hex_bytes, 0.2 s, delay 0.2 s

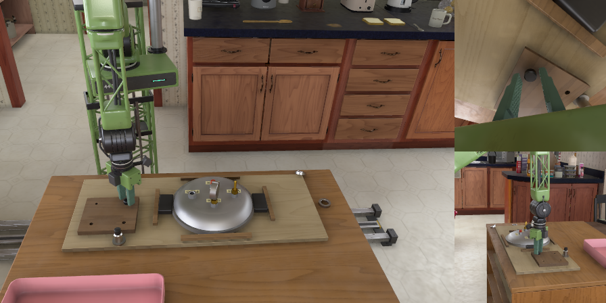R -285 851 966, 0 100 0, 77 0 -64, 33. Base. Camera 889, 2 55 83, 100 -4 0

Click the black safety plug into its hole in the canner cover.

800800800800800800AEF800800800
